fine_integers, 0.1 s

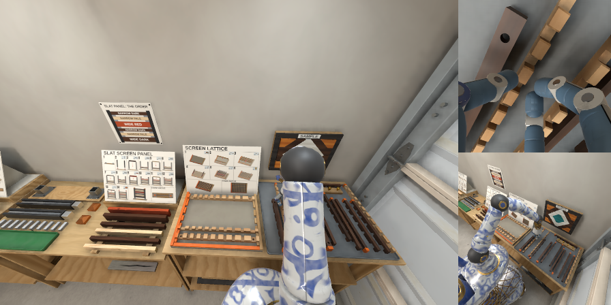R 520 -123 53, 0 0 -100, 0 -100 0, 13, tips 0 -26 147, 8 4 147, -7 4 147. Base. Camera 27 154 748, 80 3 -60, 4 -100 0
52027,-12309,5349,-31405,7,-42,1272,0,-2611,14656,757,410,14669,-731,404,14656,0,0,0

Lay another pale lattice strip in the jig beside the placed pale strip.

52130,-12202,5026,-31407,-10,-41,1209,0,-2578,14575,726,452,14723,-716,451,14719,2,-1,0
